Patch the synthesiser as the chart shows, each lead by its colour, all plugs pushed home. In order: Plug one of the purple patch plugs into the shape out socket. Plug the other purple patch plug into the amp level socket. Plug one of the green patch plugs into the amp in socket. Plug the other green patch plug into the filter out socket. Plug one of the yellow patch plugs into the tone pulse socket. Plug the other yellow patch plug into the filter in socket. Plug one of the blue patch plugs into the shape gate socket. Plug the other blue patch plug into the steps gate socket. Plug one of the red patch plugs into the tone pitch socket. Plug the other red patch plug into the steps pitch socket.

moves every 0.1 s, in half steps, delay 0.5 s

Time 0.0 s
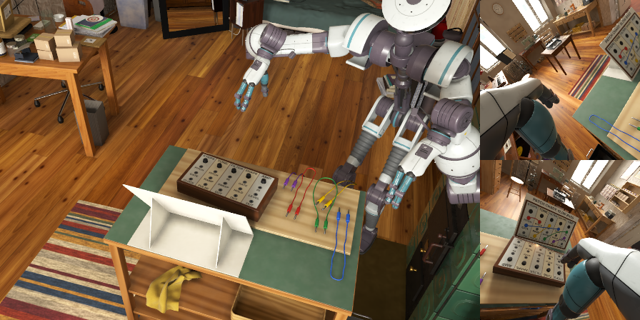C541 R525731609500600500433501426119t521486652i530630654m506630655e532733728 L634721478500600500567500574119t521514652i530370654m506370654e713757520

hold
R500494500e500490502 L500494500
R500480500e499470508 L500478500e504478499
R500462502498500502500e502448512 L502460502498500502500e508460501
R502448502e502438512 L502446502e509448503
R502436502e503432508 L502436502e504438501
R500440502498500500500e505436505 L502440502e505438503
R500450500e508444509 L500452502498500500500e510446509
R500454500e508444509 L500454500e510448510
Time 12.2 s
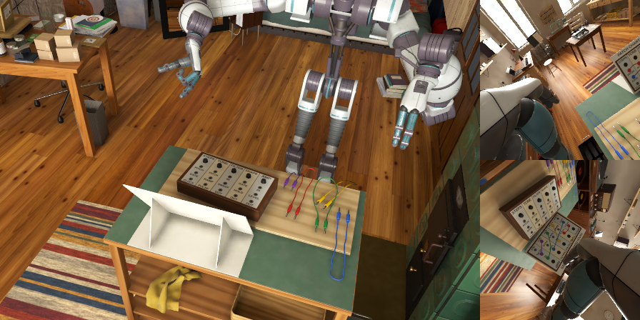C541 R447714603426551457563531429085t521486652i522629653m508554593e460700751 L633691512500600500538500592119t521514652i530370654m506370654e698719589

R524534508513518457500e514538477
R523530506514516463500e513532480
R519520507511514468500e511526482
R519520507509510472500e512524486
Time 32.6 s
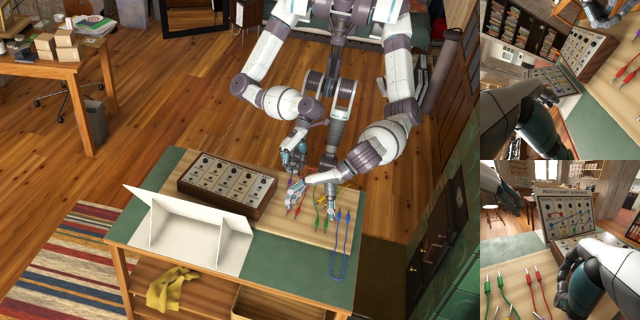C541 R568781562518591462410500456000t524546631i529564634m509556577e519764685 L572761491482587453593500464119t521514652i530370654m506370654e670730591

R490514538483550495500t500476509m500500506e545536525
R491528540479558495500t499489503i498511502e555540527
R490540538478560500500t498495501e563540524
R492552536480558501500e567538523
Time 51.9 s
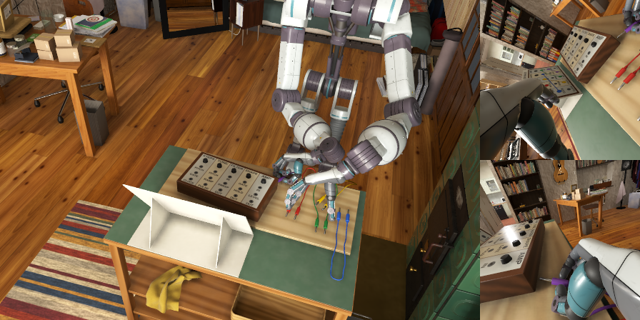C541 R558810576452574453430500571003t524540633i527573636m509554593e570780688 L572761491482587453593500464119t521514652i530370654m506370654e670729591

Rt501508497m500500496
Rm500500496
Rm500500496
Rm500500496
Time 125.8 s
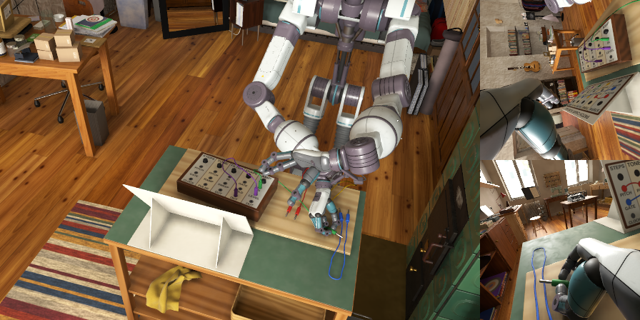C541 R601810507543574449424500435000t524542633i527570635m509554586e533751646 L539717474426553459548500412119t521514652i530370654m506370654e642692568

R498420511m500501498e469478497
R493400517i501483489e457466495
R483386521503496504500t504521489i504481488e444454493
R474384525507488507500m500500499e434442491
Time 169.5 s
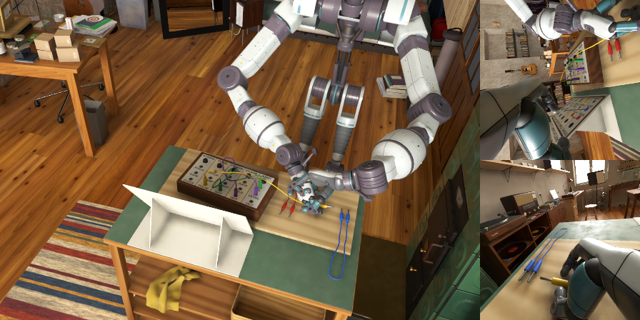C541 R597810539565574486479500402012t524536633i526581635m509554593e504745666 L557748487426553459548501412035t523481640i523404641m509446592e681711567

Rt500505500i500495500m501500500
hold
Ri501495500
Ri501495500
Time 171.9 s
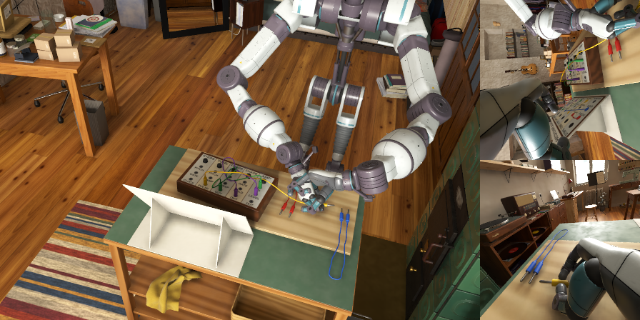C541 R597807539566574486479500402000t524543633i527570635m509555582e503745666 L557748487426553459548501412035t523481640i523404641m509446592e681711567

R417434524508478549500t502517492i502484491
R413444523505476552500t503518490i502482489
R413454523503478554500t503520489i500481488e462410492
R415462523501478555500e469418495
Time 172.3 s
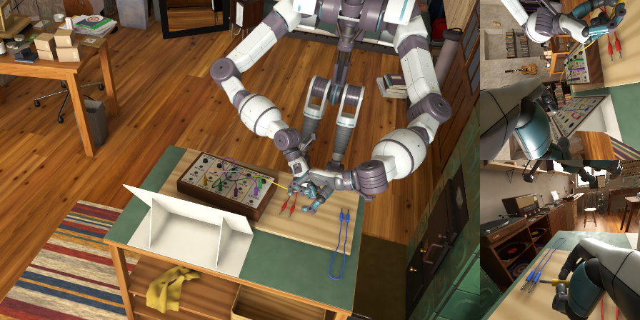C541 R589791541559580488482499402000t524543633i527570635m509556579e496736666 L557748487425553459548501412035t523481640i523404641m509446592e681711567

R415468523499478555500e474430500
R415474523499478553500e477442508
R415480523497478553500e478452514
R417484522493478554500e479460520
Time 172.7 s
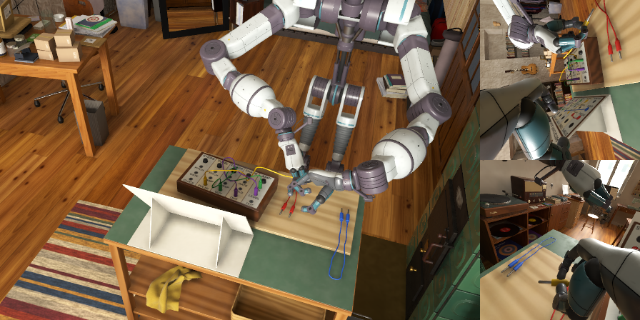C541 R570779547529596498497498400000t524543633i528570636m509556579e484715664 L557748487425553459548501412035t523481640i523404641m509446592e681711567

R415488523491480552500e478468526
R415490523489480553500e477474534
R417496522486478551500e476484540
R415498523482478552500t504519490i503482488m500500499e478490548
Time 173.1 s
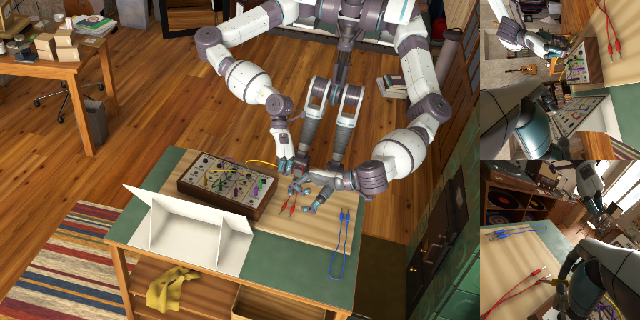C541 R551773552491600498513499401000t524543633i528570636m509556579e478701666 L557748487426553459548501412035t523481640i523404641m509446592e681711567

R415506523482480550500e478500552
R416508520479480546500t504520489i504481487e479506556
R421516515481482542500i504481488e483512556
R429522512484486535500e488516549
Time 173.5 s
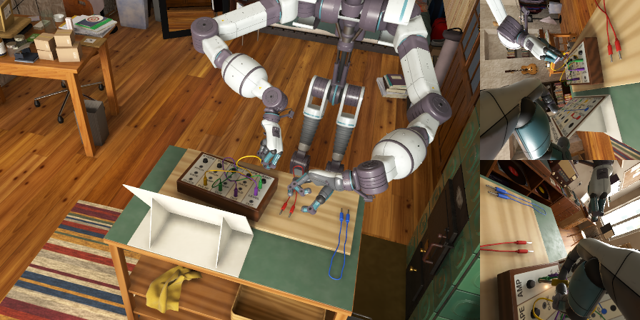C541 R531769556456589486529499404000t524543633i528570636m509556579e473694672 L557748487426553459548501412035t523481640i523404641m509446592e681711567

R442522506486490525500e492514538
R460528503492494512500
R478522500
Rt503517491i503484490
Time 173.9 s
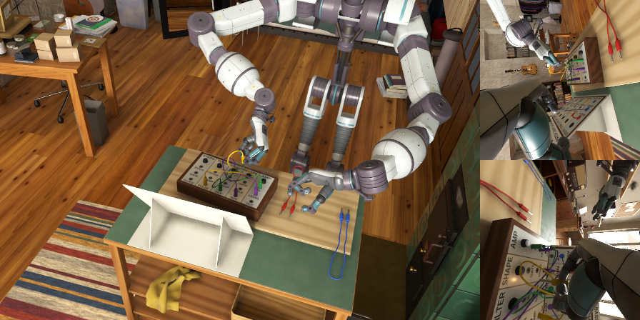C541 R512770560432565467543500410000t524543633i527570636m509556578e469693683 L557748487426553459548501412035t523481640i523404641m509446592e681711567

R498502498500500502500t502513494i502487493m500501499
Rt502509496i502491495
Ri502491495
hold
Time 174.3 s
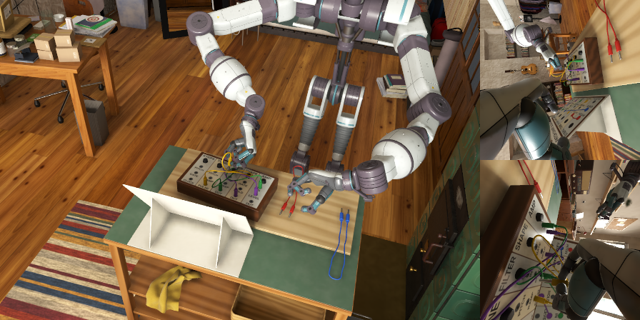C541 R501774561426552458549499413000t524543633i528570636m509556578e467696691 L557748487426553459548501412035t523481640i523404641m509446592e681711567

hold
R508512501498500490500
R512524500497500482500m500499501
R510528500498500486500
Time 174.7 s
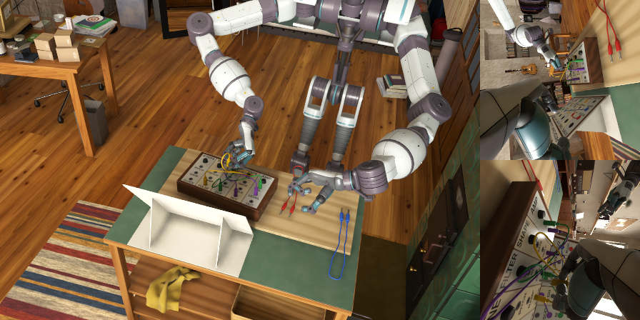C541 R500774561425551458549500413000t524543633i528570636m509557577e467697691 L557748487426553459548501412035t523481640i523404641m509446592e681711567

R504524499
R502516500
hold
hold
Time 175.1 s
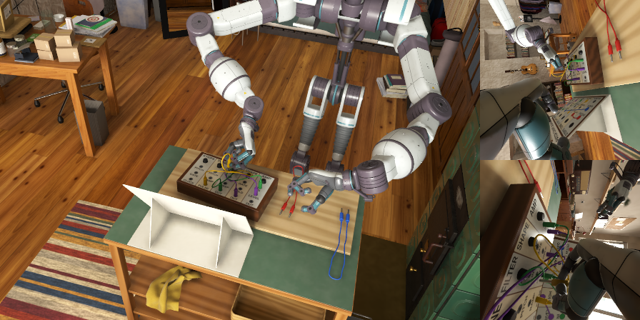C541 R502776561428554458549497413000t524543633i528570636m509557577e467697692 L557748487426553459548501412035t523481640i523404641m509446592e681711567

hold
R498500500500500498500
hold
R498502498498500498500
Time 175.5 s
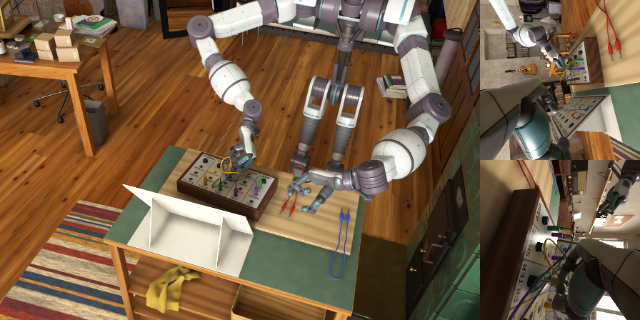C541 R503781561430557457549494413000t524543633i528570636m509556578e468700692 L557748487426553459548501412035t523481640i523404641m509446592e681711567

R498504500
R498506500
R500506500
R502506500
R502508500
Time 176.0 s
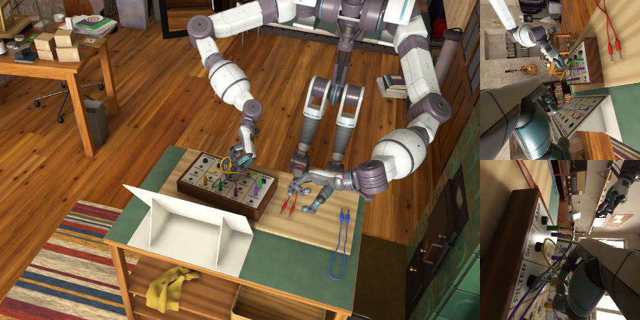C541 R503780561430557457549494413000t524543633i528570636m509556578e468700692 L557748487426553459548501412035t523481640i523404641m509446592e681711567

R500510500
hold
hold
hold
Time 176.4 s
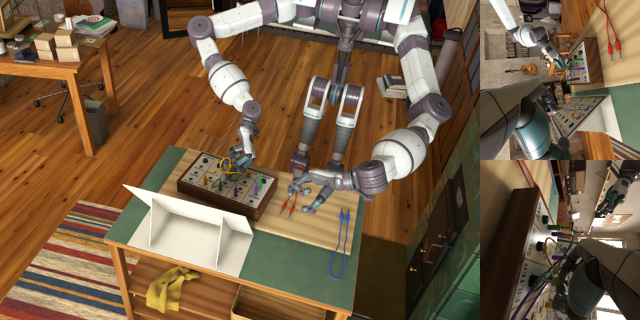C541 R502781561431557456549493413000t524543633i528570636m509556578e468701693 L557748487426553459548501412035t523481640i523404641m509446592e681711567

hold
R500502500
R500508500
R500512500
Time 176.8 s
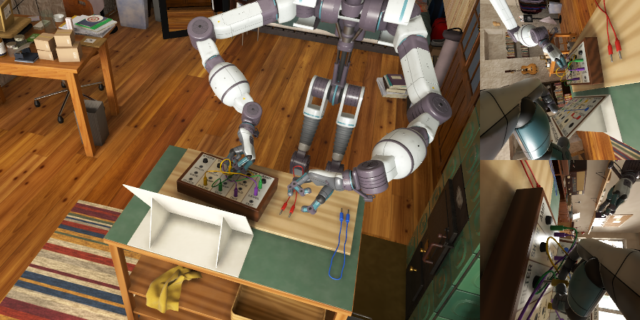C541 R502783561431557456549493413000t524543633i528570636m509556578e468702692 L557748487426553459548501412035t523481640i523404641m509446592e681711567

R500516500
R500518500t502512495i502488494
R498522500t502514493i502486492
R498520500t503516492i503484491
R500522500t503518491i504483490
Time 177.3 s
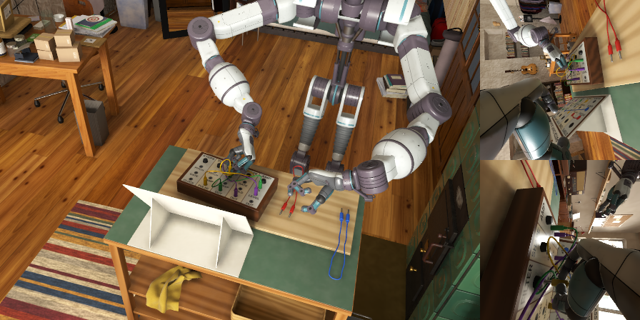C541 R502784561431557456549493413000t524543633i528570636m509556578e468702692 L557748487426553459548501412035t523481640i523404641m509446592e681711567

R500526500t504520490i504481488
R498530500i505480487
R498530498
hold
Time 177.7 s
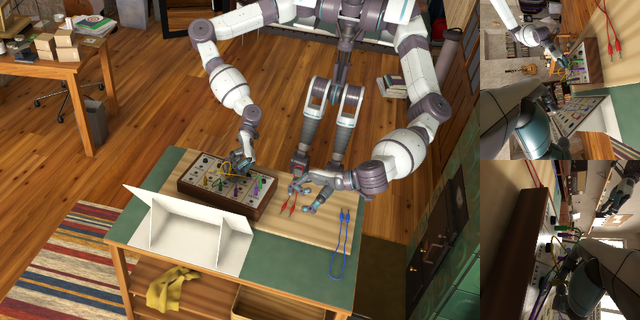C541 R502786561431557456549493413000t523543633i527570636m509556578e469704692 L557748487426553459548501412035t523481640i523404641m509446592e681711567

hold
R500516500
hold
R500514500i504480488
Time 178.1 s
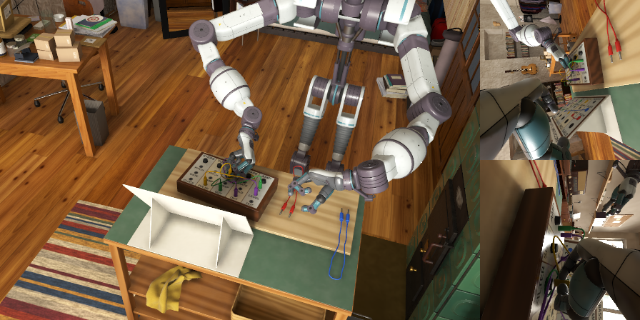C541 R503789561431557456549492413000t522544633i527570636m509556578e470706692 L557748487426553459548501412035t523481640i523404641m509446592e681711568

R500508500t504511496i502490494m500499504
R500502500t501494504i498509503m500498509
Rt500482506i496524505m500501510
R502498500500500500500t501476507i496527506m500501509
R515474508i496524503m500500507
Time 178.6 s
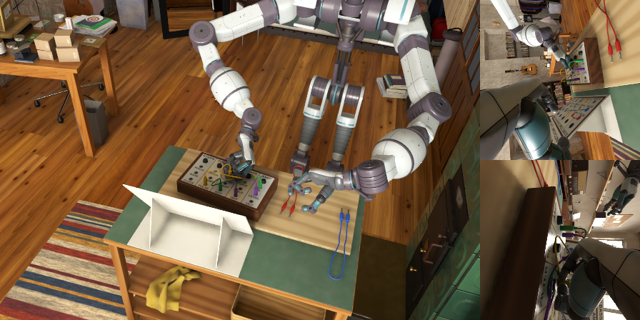C541 R503790561431557456549492413000t521544633i527570636m509556578e470707692 L557748487426553459548501412035t523481640i523404641m509446592e681711567

R532450521502500498500t501491501i498515500
R552436534510498486500t500498500i499509500e485456509
R566430540522498474500t499500500i500499500e483438507
R569436539532498462500i501493500e484430503
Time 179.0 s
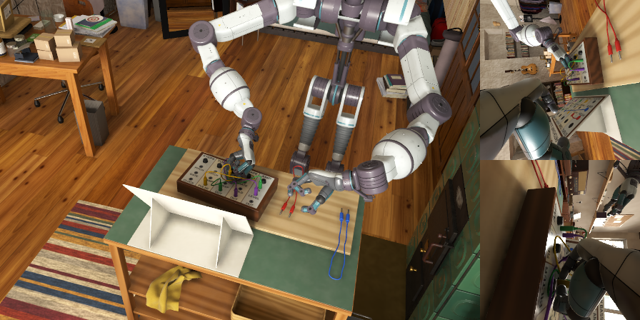C541 R503790561431557456549493413008t522538636i526579639m509554586e469706692 L557748487426553459548501412035t523481640i523404641m509446592e681711567

R567444537537498453500t501500500i501492500e486430498
R558458533537498455500e489438496
R549466526532498462500e493452495
R529476513518500477500e497468496
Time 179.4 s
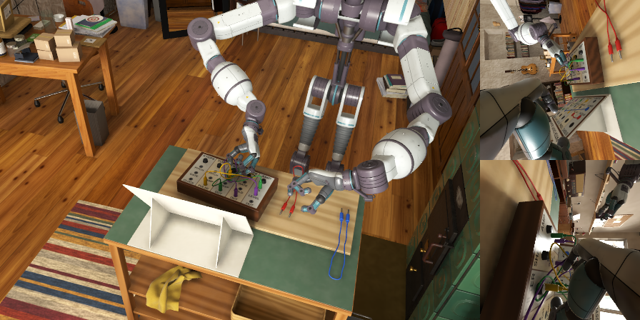C541 R509781565434561457549492413039t523520640i522604641m509554593e468702694 L557747487425553459548501412035t523481640i523404641m509446592e681711567

hold
hold
hold
hold
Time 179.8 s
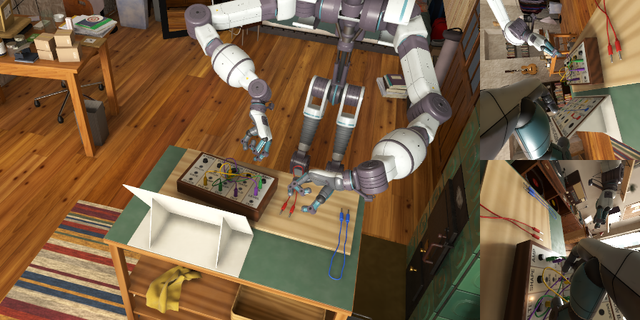C541 R524771573456586473549498413035t523520640i523597642m509554593e465688694 L557748487426553460548501412035t523481640i523404641m509446592e681712567

hold
hold
R500502500
hold
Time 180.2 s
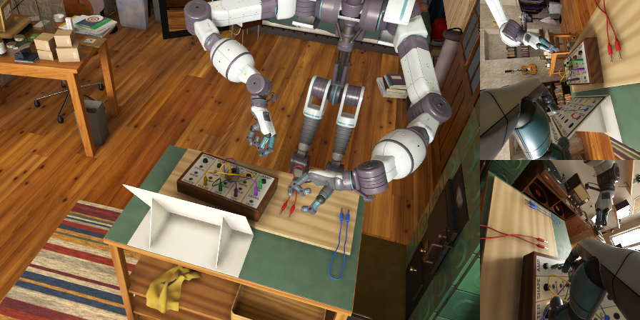C541 R528768575465591480549500413035t523520640i523596642m509554593e464685694 L557748487426553459548501412035t523481640i523404641m509446592e681711567

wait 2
R481498493500498500500 L520504509503496493500t499503506i499497506
R457494485500492500500 L542508519510490486500t498506511i498493512
R429490475500482500500 L564510528518482475500t499507511i499496510
R414486470498474502500 L572514532525478465500t498504507i500497506
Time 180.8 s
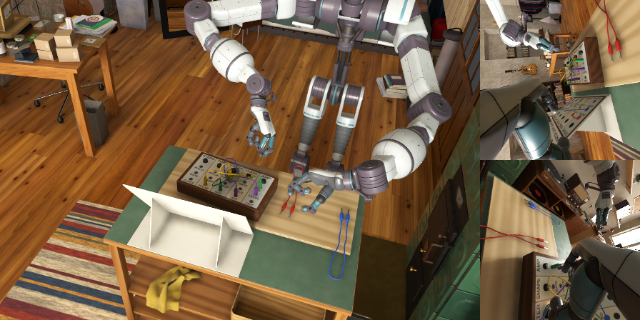C541 R528768575465591480549500413035t523520640i523596642m509554593e464685694 L557748487426553459548501412035t523481640i523404641m509446592e681711567

R408486469498472502500 L568514529527476465500t501502503i500498502e558452494
R412490470498474500500 L560520528527478467500t501501501
R418492469498476500500 L555520525527480469500
R422492471498476502500 L554520521528482473500t499501500
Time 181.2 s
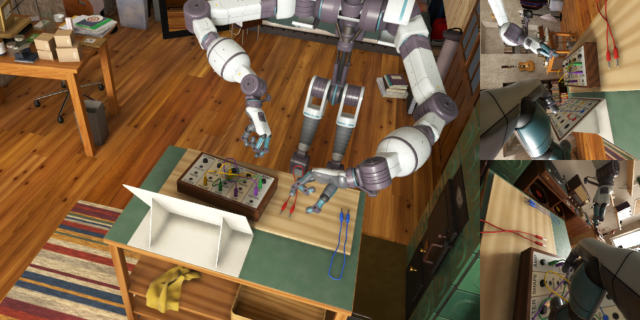C541 R522767573465591479553500415035t523520640i523596642m509554593e464683695 L563749489432560458553501415044t522486648i521397651m509446592e687711568

R426488472498476502500 L550518520528482475500t499501500
R429490474498476502500e500522500 L550520520529482477500
R424492472498474502500e502540498 L553520524529480477500
R418492471496472503500 L557528525532478474500
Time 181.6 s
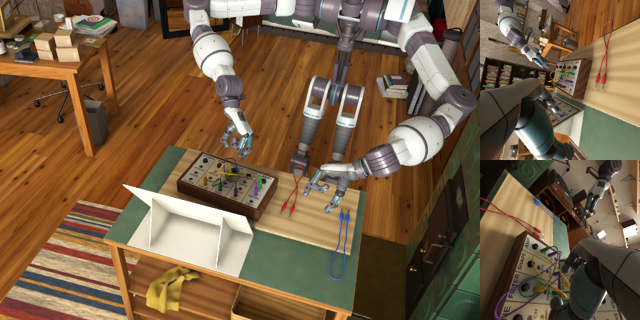C541 R503765567469591471568500427035t523520640i523596642m509554593e463675699 L578753496457581461567500426048t522489653i521395654m509446592e700702567

R411488466496470501500 L561530524534478474500e508484499
R398492462496466503500 L570540529542474475500e506492501
R387494458496464503500 L576552532548472474500e509506505
R394496459496464503500 L579566533551472475500e505522507
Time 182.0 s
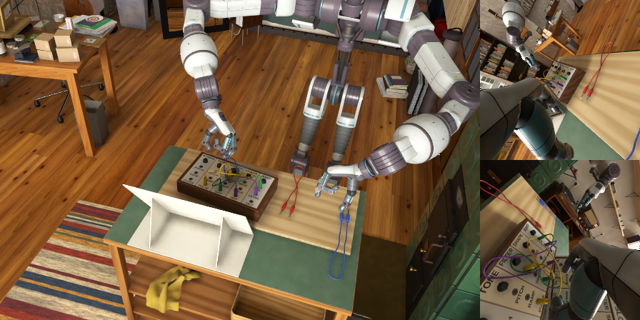C541 R488762561474590465580500440035t523520640i523596642m509554593e463675698 L590758501477594474577501436049t521489653i521395654m509446592e704698566

R403500464496468503500 L574574532547472480500e504532510
R417498467497474505500 L568580531544474484500e502538512
R433502473499478504500 L562590532538478487500
R450512482501484504500 L547594527529486491500
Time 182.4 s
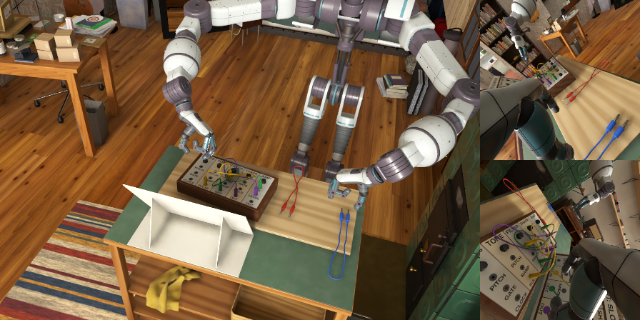C541 R468760554483588457592499461035t523520640i523596642m509554593e464683693 L606765508499600499587500451049t521489653i521395654m509446592e707695567

R467512485501492504500 L527580516515492495500
R482508491 L512560510
L505544507
R496500503 L501524506
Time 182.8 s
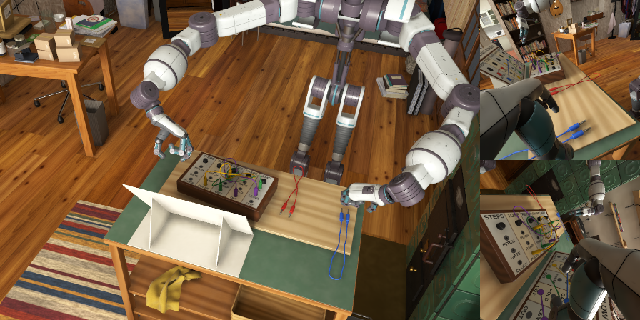C541 R448760547493587451599498483035t523520640i523596642m509554593e471689674 L621781516510594532595501470049t521489653i521395654m509446592e709701568

Le495496497
R500502500
hold
hold
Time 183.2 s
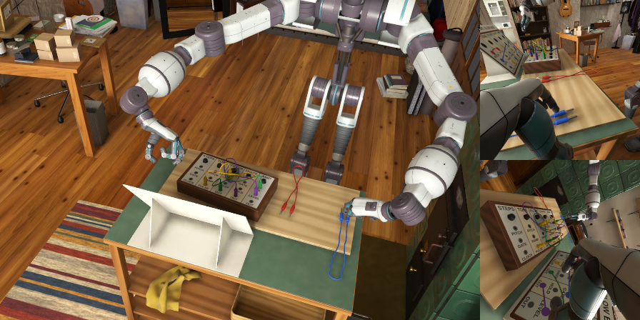C541 R443762544496587450599499489035t523520640i523596642m509554593e479691659 L627797519510590543597501475049t521489653i521395654m509446592e706711571

hold
hold
R500496500
R500498500
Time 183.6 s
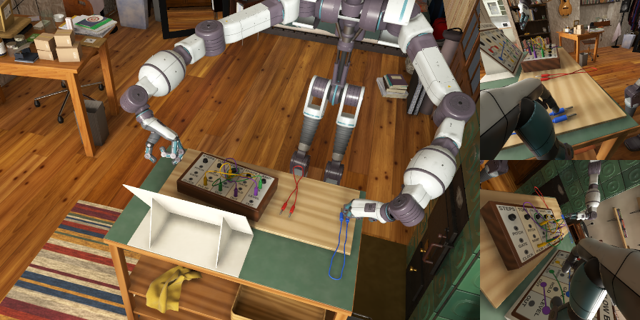C541 R442762545495587450599500489035t523520640i523596642m509554593e479691659 L627798520511590542597500475049t521489653i521395654m509446592e705711571

hold
hold
L500500500500500498500
L503502504499498492500
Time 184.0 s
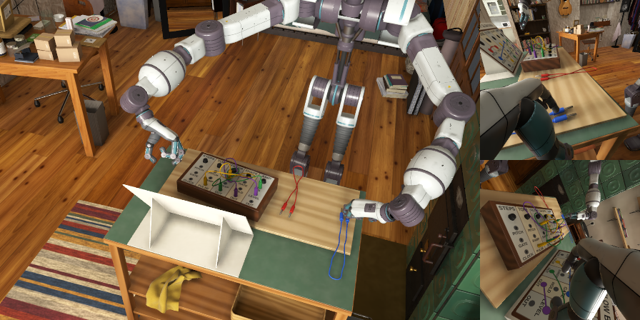C541 R442762545495587450599500489035t523520640i523596642m509554593e479691659 L627799520511590542597500475049t521489653i521395654m509446592e705712571

L503506506498496488500
L501508506498496490500
L501508506499498492500
L503510504
L502510502500500498500
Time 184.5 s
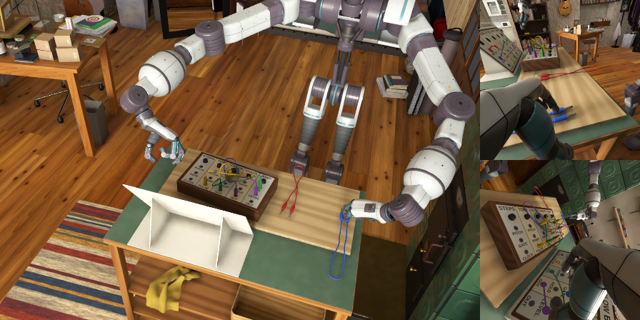C541 R443762544495587450599500489035t523520640i523596642m509554593e479691659 L627799520511590542597500475049t521489653i521395654m509446592e705711571

L500512502
L500512500
L500512500
L500500500
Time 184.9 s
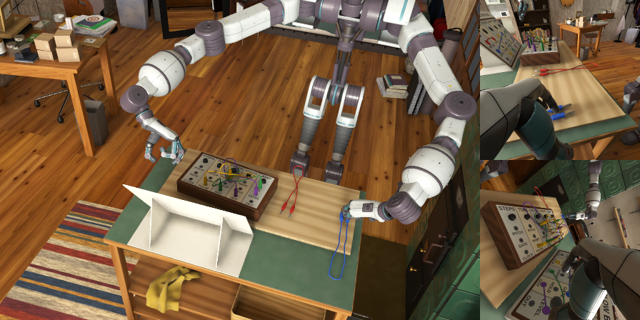C541 R442762545495587450599500489035t523520640i523596642m509554593e479691659 L628800521517590541597492477049t521489653i521395654m509446592e706710571

hold
hold
hold
hold
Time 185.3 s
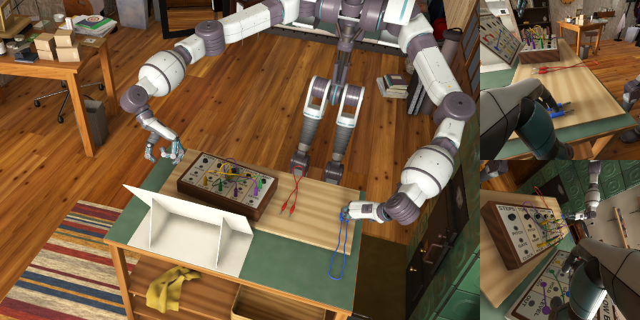C541 R442761545495587450599500489035t523520640i523596642m509554593e479691659 L628802521517589541597492477049t521489653i521394654m509446592e706711571

hold
hold
L496500501i500501501
L489498504
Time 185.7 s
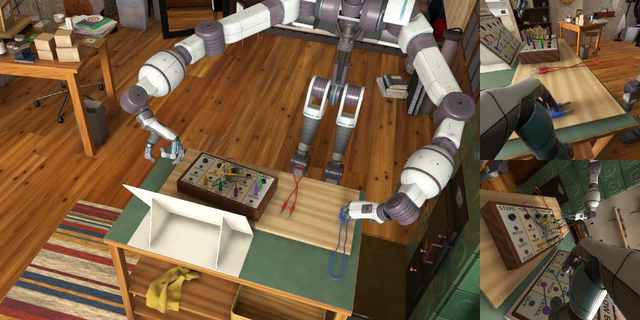C541 R443762544495587450599500489035t523520640i523596642m509554593e479691659 L628802521517589541597492477049t521489653i521394654m509446592e706712571

L479498506
L469498507i500501500
L463498506i500500499
L463500508i500499499
L467500508
